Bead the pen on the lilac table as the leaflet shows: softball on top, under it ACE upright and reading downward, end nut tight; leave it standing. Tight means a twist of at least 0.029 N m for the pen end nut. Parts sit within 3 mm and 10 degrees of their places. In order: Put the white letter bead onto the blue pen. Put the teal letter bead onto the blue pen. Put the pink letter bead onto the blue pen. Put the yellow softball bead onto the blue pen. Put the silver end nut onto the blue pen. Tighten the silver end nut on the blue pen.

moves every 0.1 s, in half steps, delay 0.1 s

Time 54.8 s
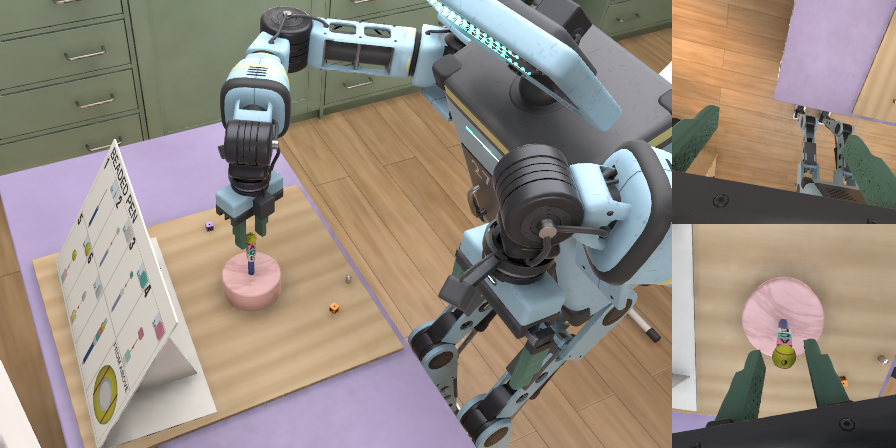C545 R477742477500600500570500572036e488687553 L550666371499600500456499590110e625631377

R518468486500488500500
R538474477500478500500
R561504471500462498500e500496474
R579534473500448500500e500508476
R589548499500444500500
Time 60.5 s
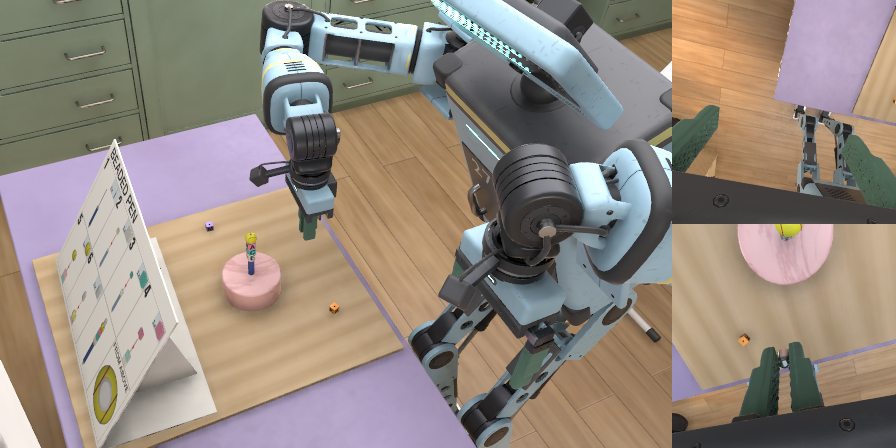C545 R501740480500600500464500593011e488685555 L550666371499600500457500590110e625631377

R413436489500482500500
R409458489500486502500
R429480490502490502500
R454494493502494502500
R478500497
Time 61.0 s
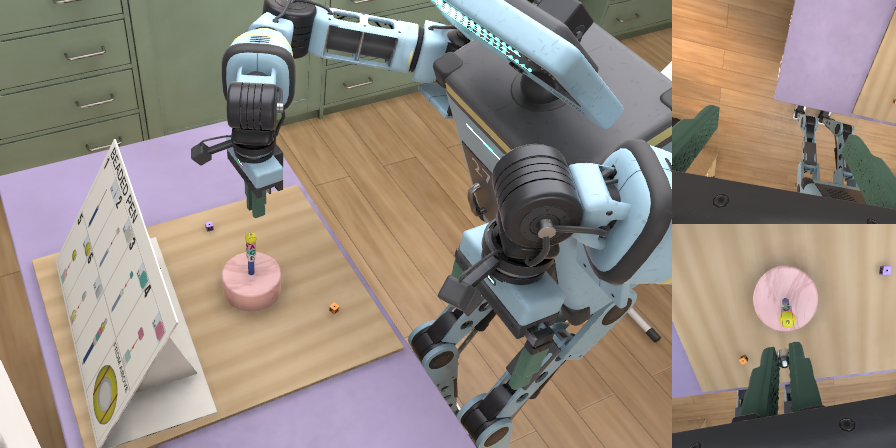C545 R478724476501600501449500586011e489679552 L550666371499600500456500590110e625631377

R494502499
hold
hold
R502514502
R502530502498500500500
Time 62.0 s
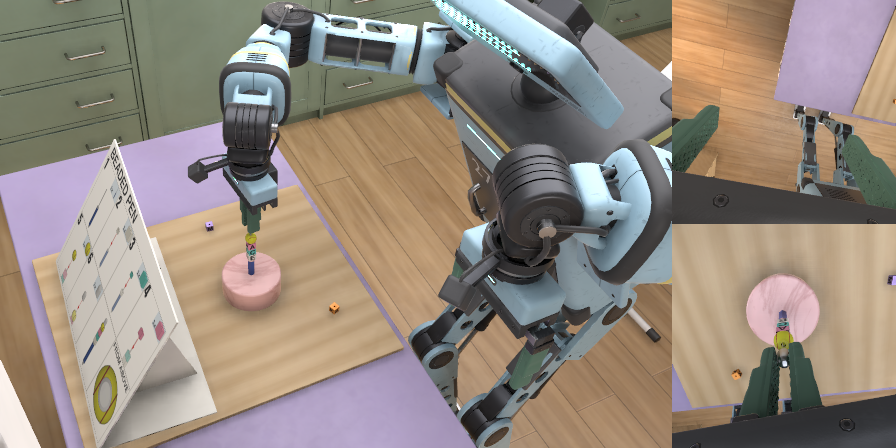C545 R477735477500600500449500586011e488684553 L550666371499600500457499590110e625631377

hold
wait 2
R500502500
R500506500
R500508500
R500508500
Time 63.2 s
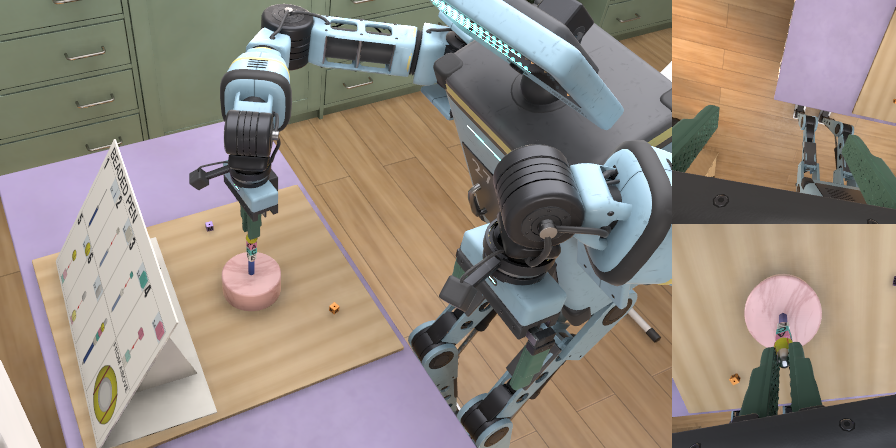C545 R477738477500600500449500586011e488686553 L550666371499600500457499590110e625631377

hold
hold
hold
R500500500500546500500
R500500500500592498500
R500500500500606498500
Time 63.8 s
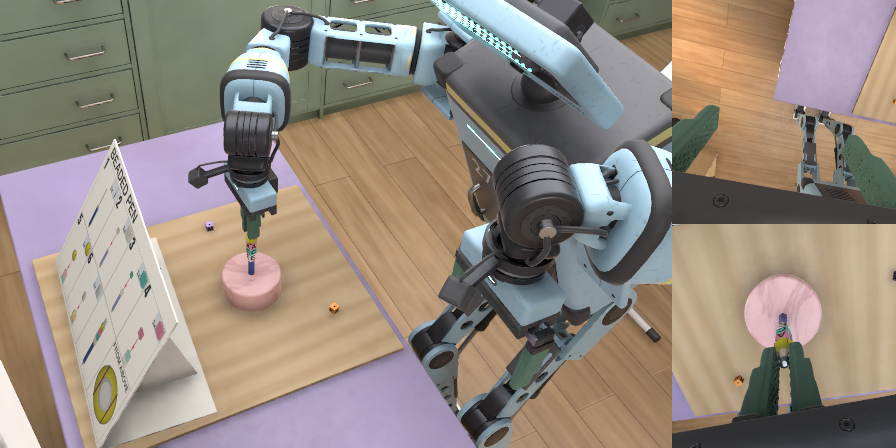C545 R477738477500600500453500588011e488686553 L550666371499600500456499590110e625631377

R500500502500608500500
R500500502500608500500e500492500
R500500502500610498500
R500500500500608498500
R500500500500608498500
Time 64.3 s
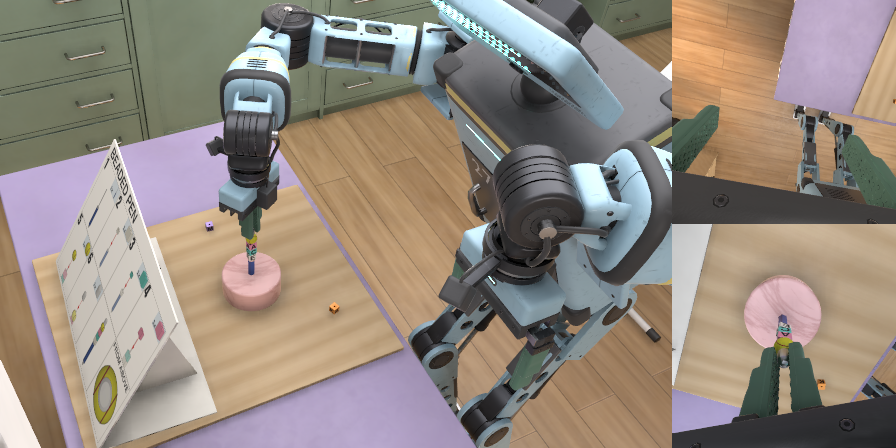C545 R477738477500600499550500586011e488686553 L550666370499600500456499590110e625631377

R500500500502610498500
R500500500502610500500e501490496
R502500500500608500500
R500500500500608500500
R500500500500608498500
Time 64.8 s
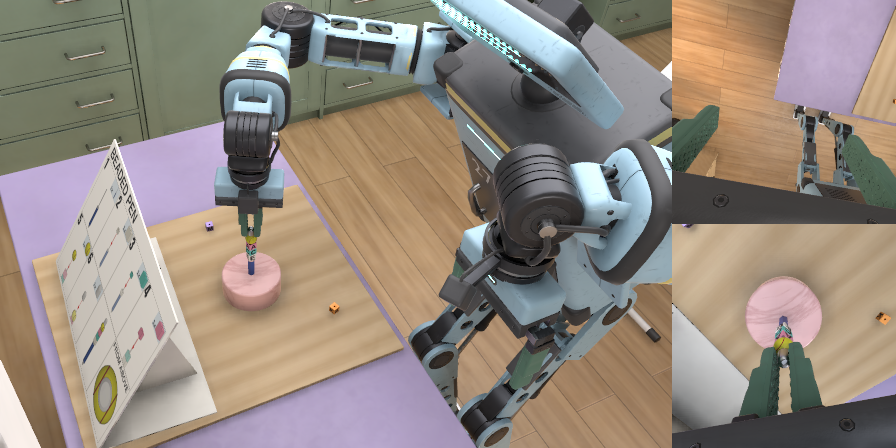C545 R477738477500600500599500490011e488684553 L550666371499600500457499590110e625631377

R500500500500608498500
R500500502500608500500e501488504
R500500502500610500500
R500500502502610500500
R500500500502608498500
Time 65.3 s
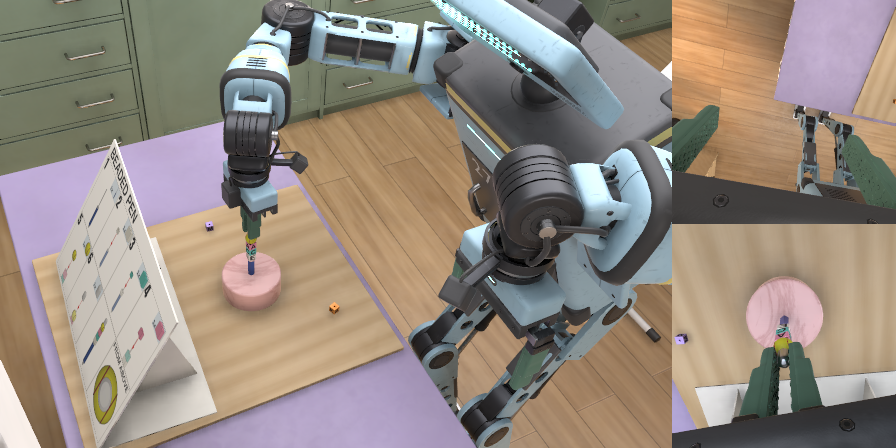C545 R477738477500600499551499414011e488683553 L550666370499600500457499590110e625631377

R500500500500608498500
R500500502500608500500
R500500502502608500500e502490502
R500500500502610498500
R500500500500610498500
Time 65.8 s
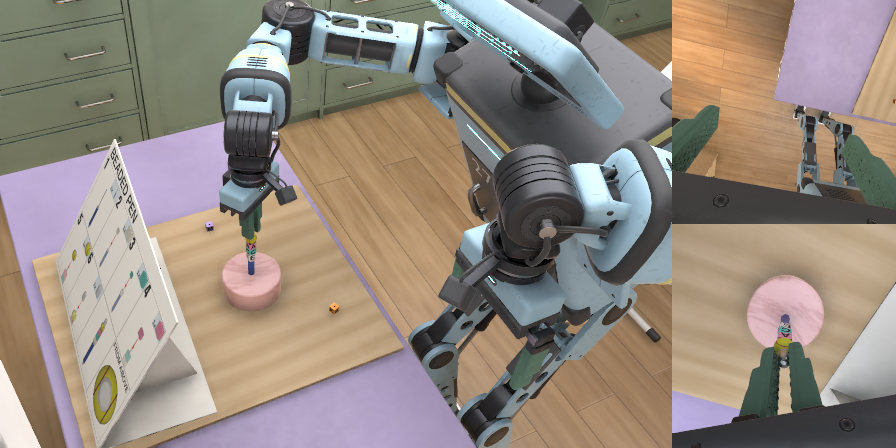C545 R477738477500600500442500418011e488682553 L550666371499600500457499590110e625631377

R500500500500600500500
R500500502500562500500
R500500500500522500500
hold
hold
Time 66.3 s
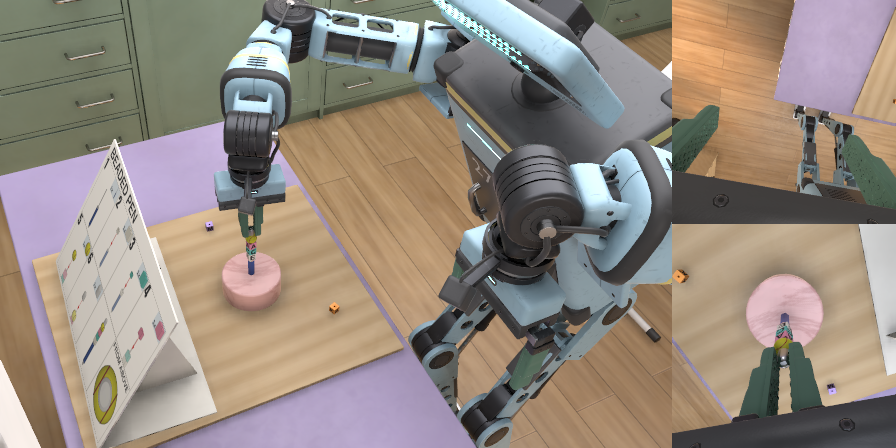C545 R477738477500600500403500475011e488682553 L550666371499600500456499590110e625631377

R500500500500498500510
R500500498500488500509
R500500498500452500500
R500500500500414500500e500498500
R500500500500396502500
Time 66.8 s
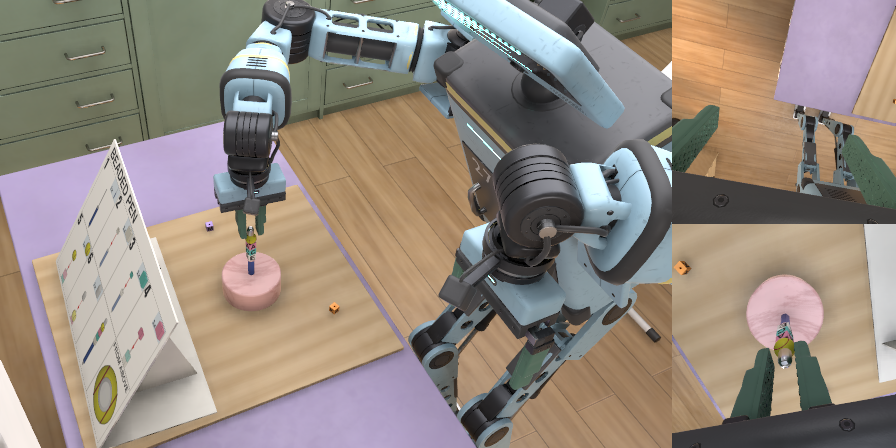C545 R477738477500600500409500459020e488682553 L550666371499600500456499590110e625631377

R498500500500392502500
R500500500502392502500
R500500500502392502500
R500500500500392500500
R500500500500394500500e500498500
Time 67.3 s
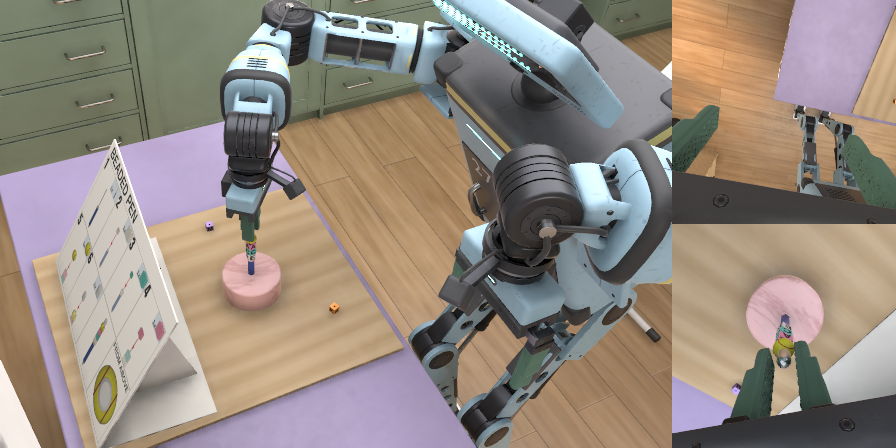C545 R477738477500600500487500401020e488683553 L550666371499600500457499590110e625631377

R500500500500392502500
R500500500500392502500
R500500500500392500500
R500500500500392500500
R500500500500392502500
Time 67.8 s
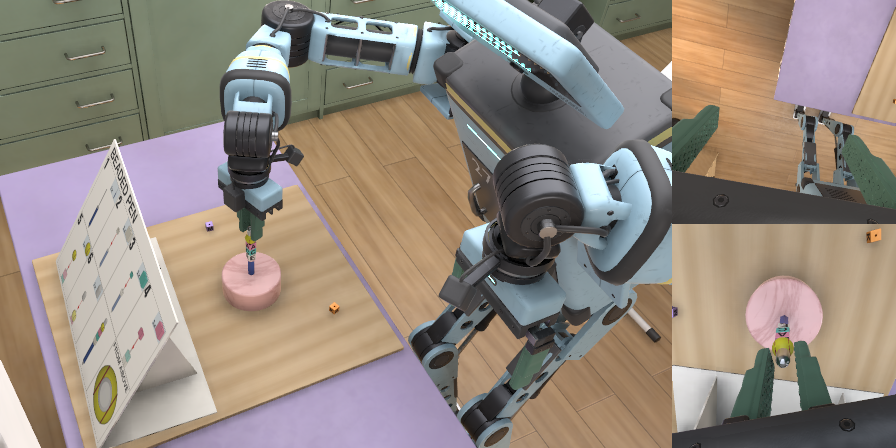C545 R477738477500600500578500438020e488684553 L550666371499600500457499590110e625631377

R500500500500394502500
R500500500502394500500e500498498
R500500500502392500500
R500500500500392502500
R500502500500392502500
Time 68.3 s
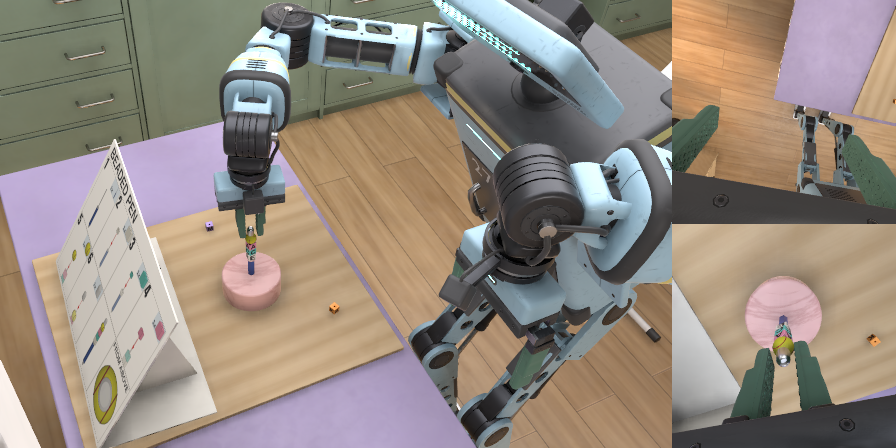C545 R477738477500600500594500535020e488685552 L550666371499600500457499590110e625631377

R500500500500392500500
R500500500500392500500e500498500
R500500500500392500500
R500500500502392502500
R500500500502394502500
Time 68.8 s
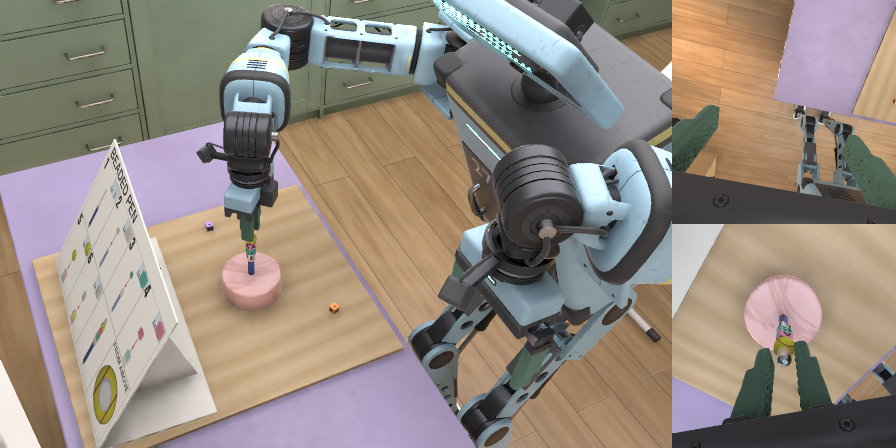C545 R477738477500600500518500598020e488686553 L550666371499600500457499590110e625631377

R500500500500400500480
R500500500500436500500
R500500500500484500500
R500500500500540500500
R500500500500586500500e500492500
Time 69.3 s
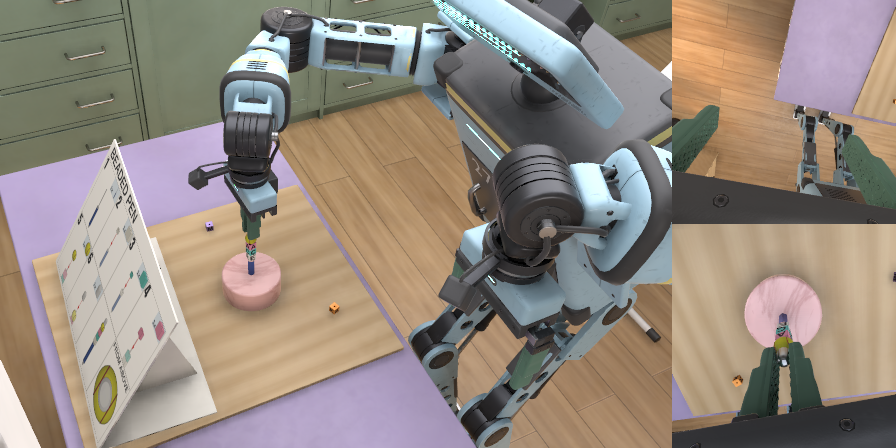C545 R477738477500600500452500588011e488687553 L550666371499600500456499590110e625631377

R500500500500606500500
R500500500500608500500
R500500500500608498500
R500500502500608498500e500494498
R500500502500608500500
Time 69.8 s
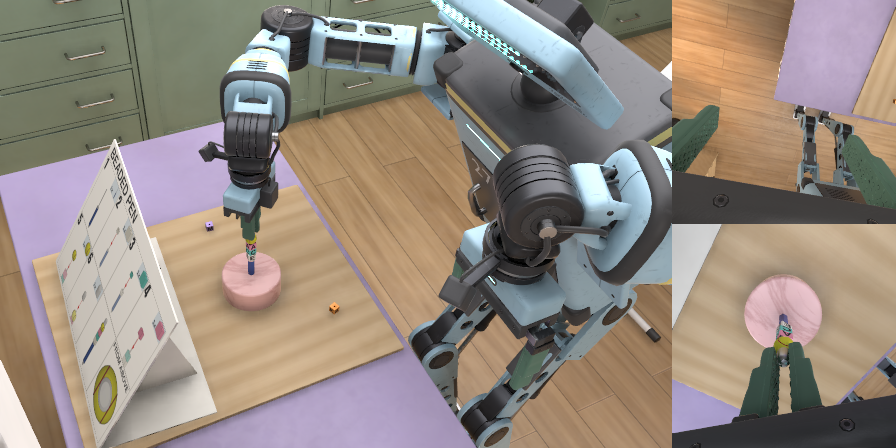C545 R477738476500600500543500590011e488686553 L550666371499600500456499590110e625631377

R500500502500608500500
R500500500500610498500
R500500500500610498500e500492498
R500500500500608500500
R500500500500608500500
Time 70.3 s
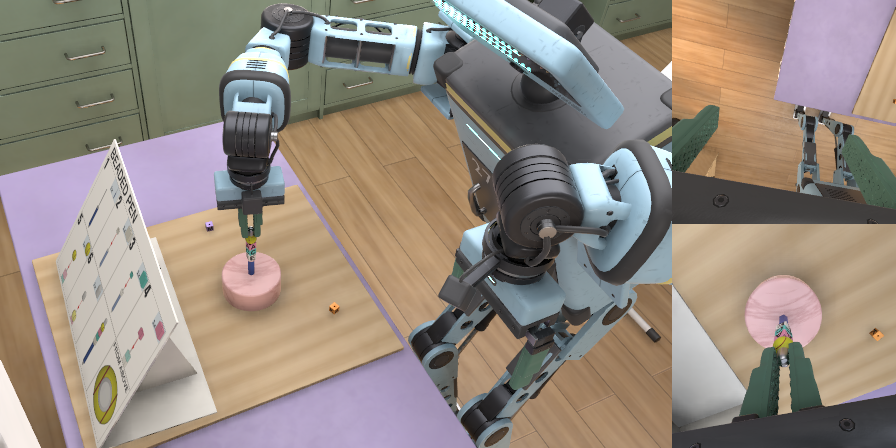C545 R477738476500600500598500519011e488685553 L550666371499600500457499590110e625631377

R500500502500608498500
R500500500500608498500
R500500500500608500500e500492498
R500500500500608500500
R500500500500608498500
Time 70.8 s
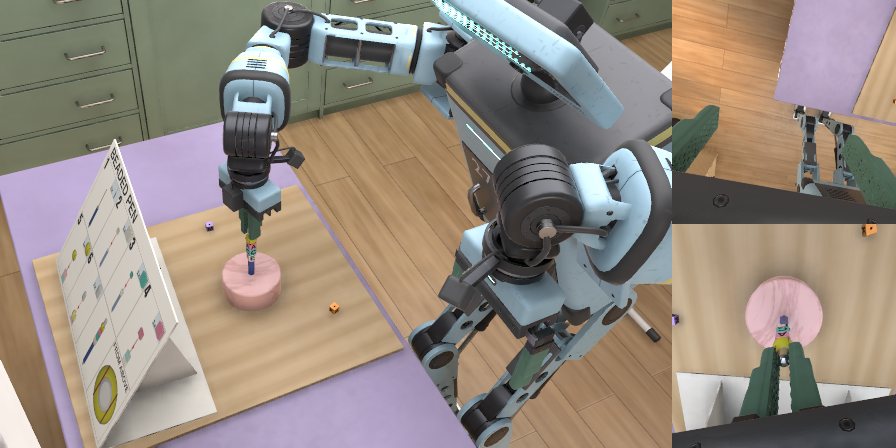C545 R477738477500600500566500425011e488684553 L550666371499600500456499590110e625631377

R500500502500608498500
R500500502500608500500e500492498
R500500500500608500500
R500500500500608498500
R500500500500608498500
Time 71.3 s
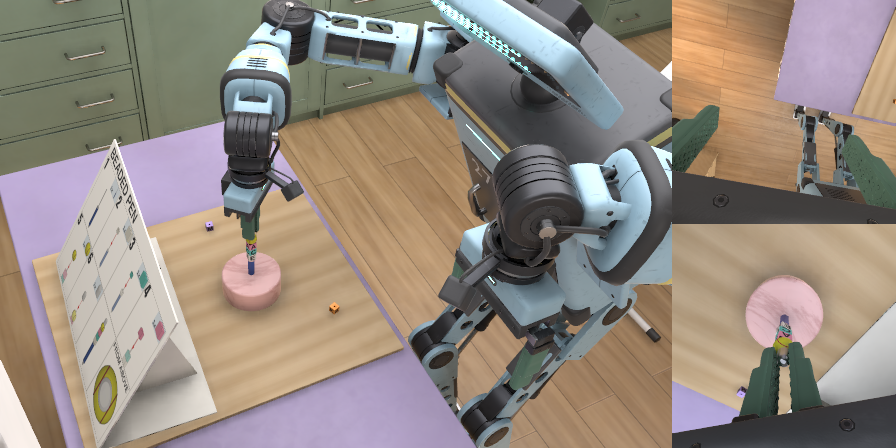C545 R477738477500600499460499408011e488683553 L550666371499600500456499590110e625631377

R500502500500608498500e501492496
R500502500500602498500
R500500500500562498500
R500500502502520500500
R500500502502504500500
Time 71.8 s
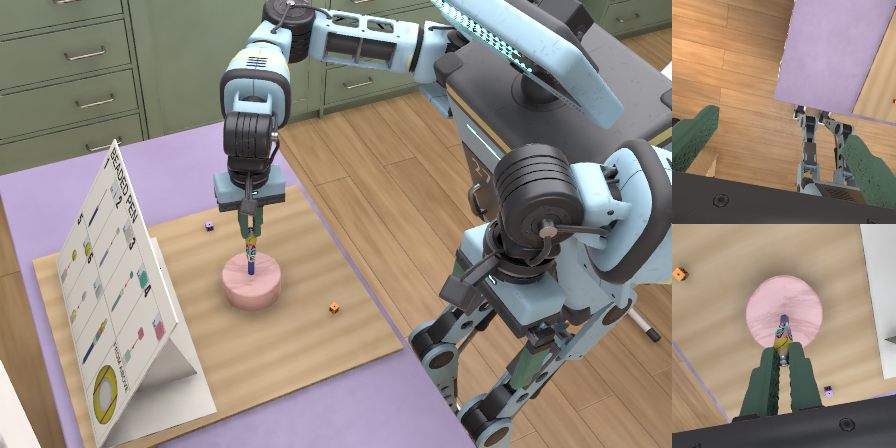C545 R477738476500600499404500471011e488682553 L550666371499600500457499590110e625631377

hold
hold
R502500500500498500510
R502500500500488500500
R502500500500450500500
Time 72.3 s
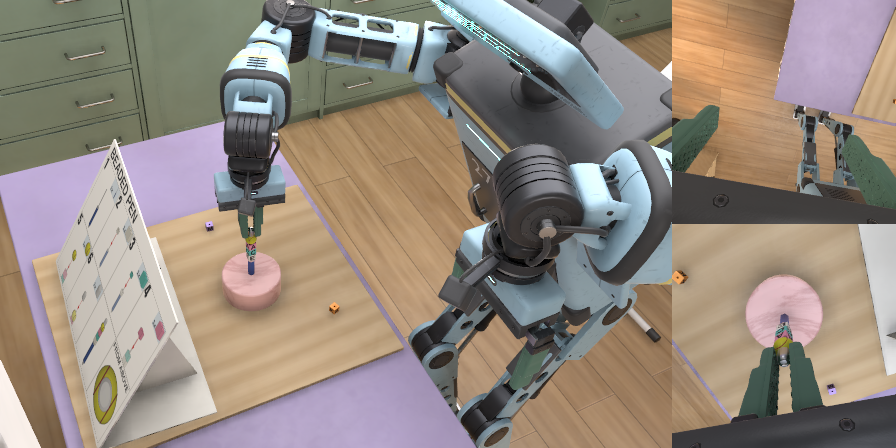C545 R477738477500600500404500473019e488682553 L550666371499600500457499590110e625631377

R500500500500412500500
R500500500502396500500
R500500500502394502500e500500498
R500500500500392502500
R500500500500392500500
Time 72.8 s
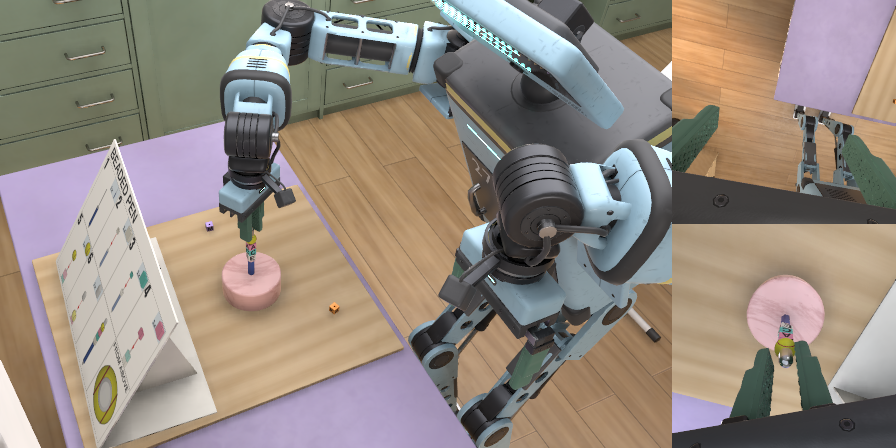C545 R477738477500600500448500414021e488683553 L550666371499600500457499590110e625631377

R500502500500392500500
R498500500500392502500
R500500500500392502500e500498500
R500500500500392500500
R500500500500394500500
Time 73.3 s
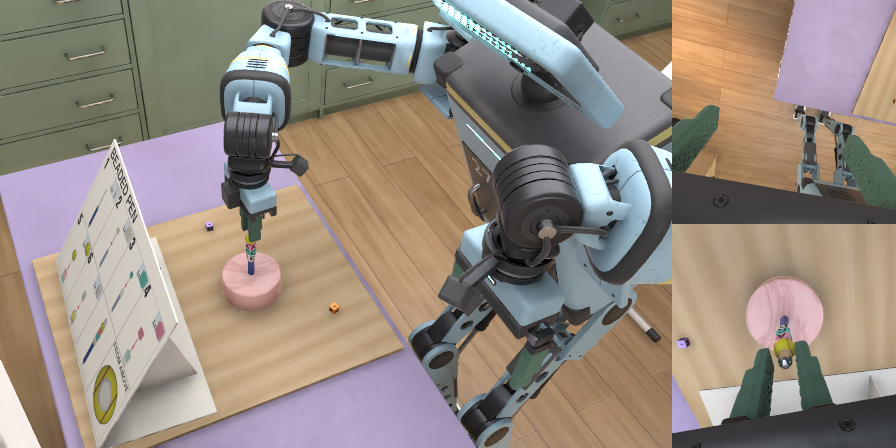C545 R477738477500600500556500417021e488684553 L550666371499600500456499590110e625631377

R500500500500394502500
R500500500500392502500
R500500500500392502500
R500500500502392502500e500498498
R500500500502392500500
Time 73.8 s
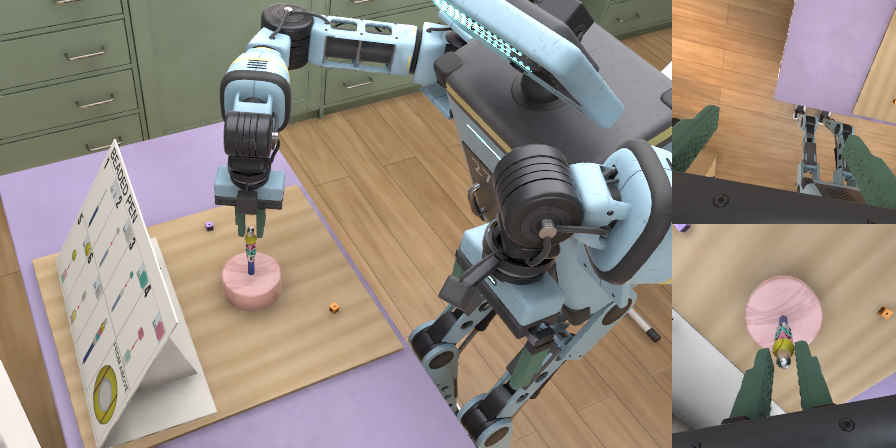C545 R477738477500600500600500495021e488686553 L550666371499600500456499590110e625631377

R500500498500392500500
R500502500500392500500
R500500502500394502500
R500500500500394502500e500498500
R500500500502392500500
